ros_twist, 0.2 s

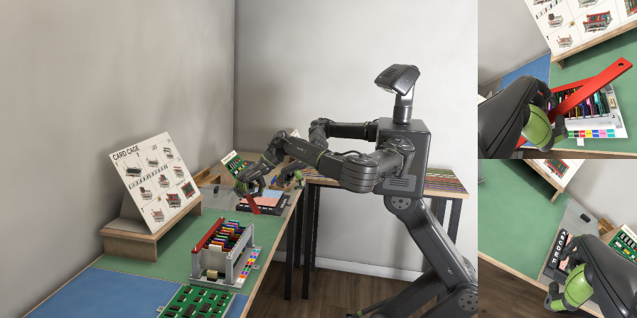R 423 -4 133, 0 1 -100, 100 -1 0, 26, tips 16 19 106, 16 75 107, 6 44 75, -10 41 66, -21 39 60. L 491 373 217, 1 0 -100, -92 -39 -1, 6, tips 18 -31 107, 18 -61 109, 6 -43 64, -10 -41 58, -19 -35 60. Base. Camera 139 1619 702, 29 -92 -26, -95 -30 2

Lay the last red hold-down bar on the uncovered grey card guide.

right_twist: {linear: {x: 0.003, y: -0.001, z: -0.001}, angular: {x: 0.00, y: 0.00, z: 0.00}}
right_gripper: {position: 0.026}
right_thumb: {thumb_x: 0.000, thumb_y: 0.000, thumb_z: 0.000}
right_index: {index_x: 0.000, index_y: 0.000, index_z: 0.000}
right_middle: {middle_x: 0.000, middle_y: 0.000, middle_z: 0.000}
right_ring: {ring_x: 0.000, ring_y: 0.000, ring_z: 0.000}
right_little: {little_x: 0.000, little_y: 0.000, little_z: 0.000}
left_twist: {linear: {x: 0.010, y: 0.057, z: -0.100}, angular: {x: 0.00, y: 0.01, z: -0.42}}
left_gripper: {position: 0.000}
left_thumb: {thumb_x: 0.000, thumb_y: 0.000, thumb_z: 0.000}
left_index: {index_x: 0.000, index_y: 0.000, index_z: 0.000}
left_middle: {middle_x: 0.000, middle_y: 0.000, middle_z: 0.000}
left_ring: {ring_x: 0.000, ring_y: 0.000, ring_z: 0.000}
left_little: {little_x: 0.000, little_y: 0.000, little_z: 0.000}
cmd_vel: {linear: {x: 0.002, y: -0.001}, angular: {z: -0.01}}
